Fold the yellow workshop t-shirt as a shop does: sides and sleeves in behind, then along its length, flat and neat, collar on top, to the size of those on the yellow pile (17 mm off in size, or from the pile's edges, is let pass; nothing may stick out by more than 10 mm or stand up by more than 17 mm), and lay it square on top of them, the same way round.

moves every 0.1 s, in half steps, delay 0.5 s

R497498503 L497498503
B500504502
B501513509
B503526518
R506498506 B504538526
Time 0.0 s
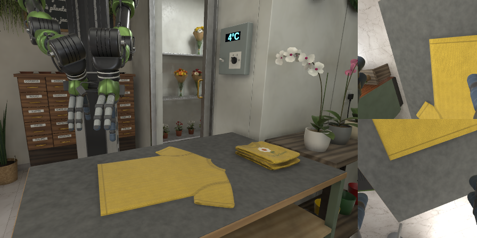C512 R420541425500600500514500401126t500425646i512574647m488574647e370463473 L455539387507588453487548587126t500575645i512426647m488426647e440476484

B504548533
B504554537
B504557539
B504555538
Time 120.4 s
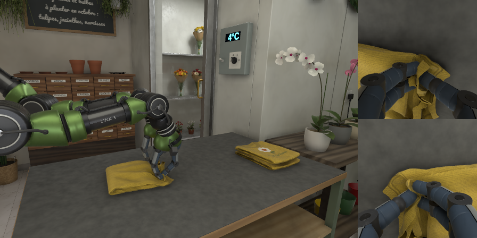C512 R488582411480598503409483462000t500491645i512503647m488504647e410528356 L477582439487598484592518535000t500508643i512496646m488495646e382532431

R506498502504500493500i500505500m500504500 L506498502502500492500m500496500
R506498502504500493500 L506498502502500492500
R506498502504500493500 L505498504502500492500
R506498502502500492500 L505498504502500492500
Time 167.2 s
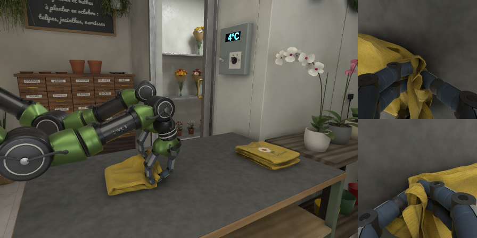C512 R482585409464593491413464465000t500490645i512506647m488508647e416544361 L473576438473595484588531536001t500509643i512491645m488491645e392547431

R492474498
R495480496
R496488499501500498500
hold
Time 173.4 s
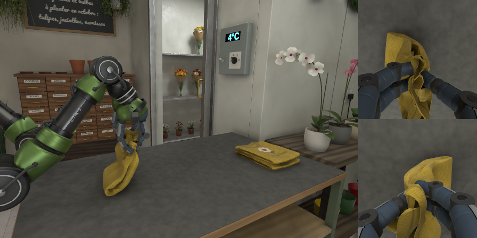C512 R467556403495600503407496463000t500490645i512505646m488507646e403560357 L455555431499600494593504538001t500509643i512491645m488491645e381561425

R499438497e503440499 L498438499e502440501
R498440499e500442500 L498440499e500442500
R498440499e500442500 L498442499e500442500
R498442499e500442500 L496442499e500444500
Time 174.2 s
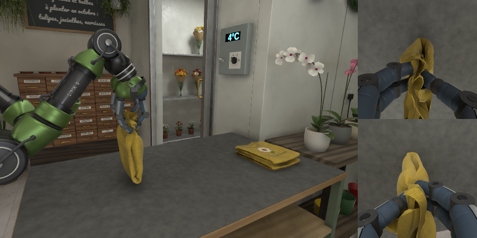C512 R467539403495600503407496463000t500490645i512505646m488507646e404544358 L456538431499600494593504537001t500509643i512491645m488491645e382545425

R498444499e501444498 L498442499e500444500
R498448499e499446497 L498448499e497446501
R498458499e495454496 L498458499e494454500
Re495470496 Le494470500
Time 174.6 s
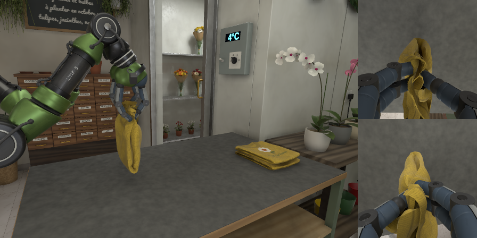C512 R467529403495600503407496463000t500490645i512505646m488507646e404533358 L455528431499600494593504538001t500509643i512491645m488491645e381534425

hold
hold
R498496499
hold
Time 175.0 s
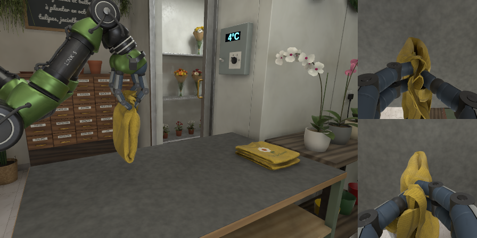C512 R467522403495600503407496463000t500490645i512505646m488507646e404526358 L455520431499600494593504538001t500509643i512491645m488491645e381527425

hold
hold
hold
hold
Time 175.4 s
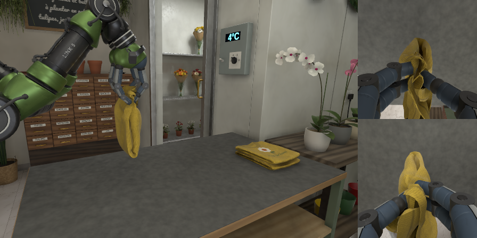C512 R467519403495600503407496463000t500490645i512505646m488507646e403523357 L455518431499600494593504538001t500509643i512491645m488491645e380524425

hold
hold
hold
hold
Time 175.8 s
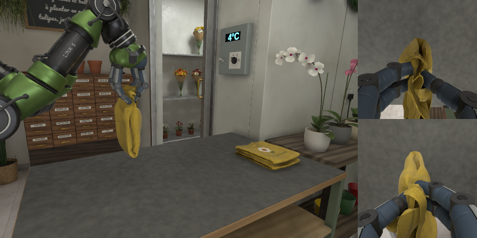C512 R467519403495600503407496463000t500490645i512504646m488507646e403523357 L455517431499600494593504538001t500509643i512491645m488491645e380524425

hold
hold
hold
hold
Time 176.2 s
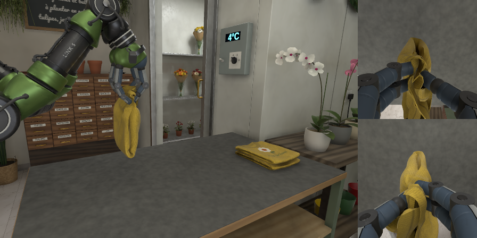C512 R467519403495600503407496463000t500490645i512504646m488507646e403522357 L455517431499600494593504538001t500509643i512491645m488491645e380524425

hold
hold
hold
hold
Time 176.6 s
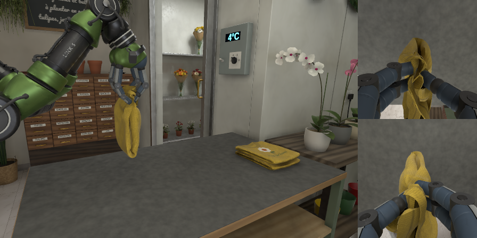C512 R467519403495600503407496463000t500490645i512504646m488507646e403522357 L455517431499600494593504538001t500509643i512491645m488491645e380524425

hold
hold
hold
hold
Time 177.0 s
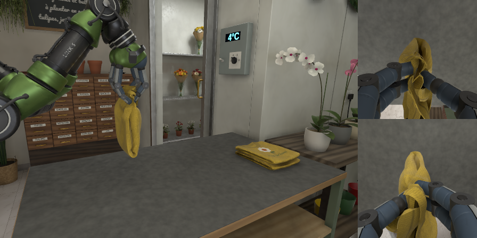C512 R467519403495600503407496463000t500490645i512504646m488507646e403522357 L455517431499600494593504538001t500509643i512491645m488491645e380524425

hold
hold
hold
hold
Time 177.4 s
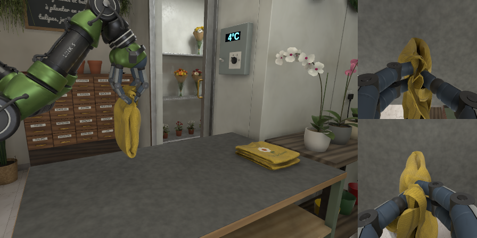C512 R467519403495600503407496463000t500490645i512504646m488507646e403522357 L455517431499600494593504538001t500509643i512491645m488491645e380524425

B499502500
B495509497
R496498499501500498500 L496498501501500498500 B488521493
L492496504 B481535489
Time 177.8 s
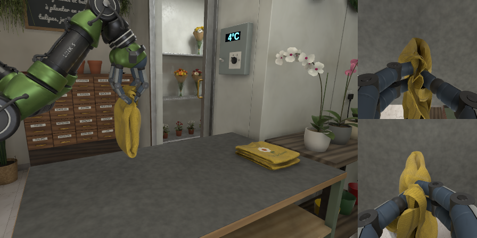C512 R467519403495600503407496463000t500490645i512504646m488507646e403522357 L455517431499600494593504538001t500509643i512491645m488491645e380524425

B475546487
B472552485
B471554484
B472552484
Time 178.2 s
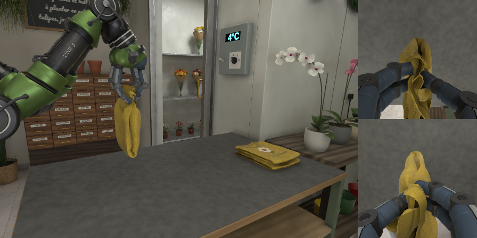C512 R466519403494600503407496463000t500490645i512504646m488507646e402522358 L455518431498600494593504537001t500509643i512491645m488491645e380524426

R505502495 B475547486
B480537489
B487525492
B494511496
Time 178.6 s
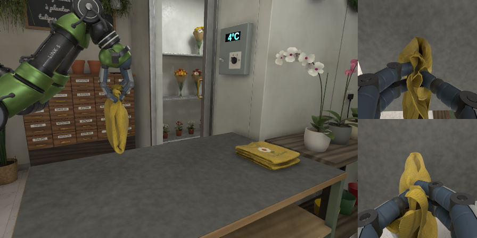C512 R452519411495600504406497466000t500490645i512504646m488507646e387523368 L442517440499600494594503534001t500509643i512491645m488491645e367524437

B497508493
B497515482
B494529467
B492542454
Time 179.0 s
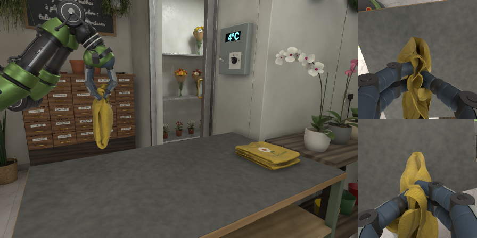C512 R438519422496600504405497470000t500490645i512504646m488507646e372523381 L429517451499600494595503530001t500509643i512491645m488491645e354524450

B489553443
Li500515493 B489560435
B488564430
B489565428
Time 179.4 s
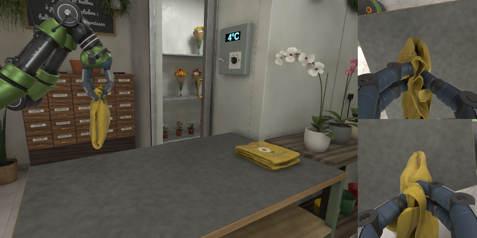C512 R437519420495600504404497473000t500490645i512504646m488507646e368523383 L429518449498600494596503527001t500509643i512491645m488491645e352524452

B489564428
B490560433
B491553441
B492544452
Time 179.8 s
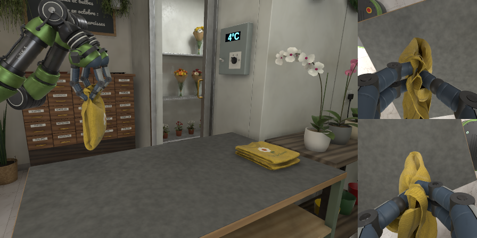C512 R429518416497600505401497488000t500490645i512504646m488507646e357523389 L426517446498600494599503512001t500509643i512491645m488491645e352524460

B494532464
B496520477
B499509489
B501508491
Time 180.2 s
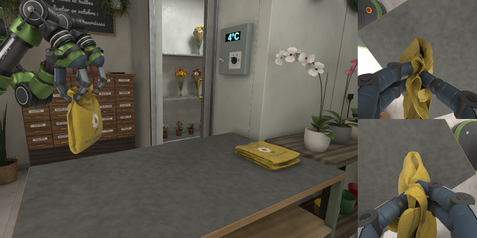C512 R421519410497600505400497508000t500490645i512504646m488507646e344523398 L424517440496600495600503492001t500509643i512491645m488491645e354524469

B503517481
B506531467
B509544455
B511553446
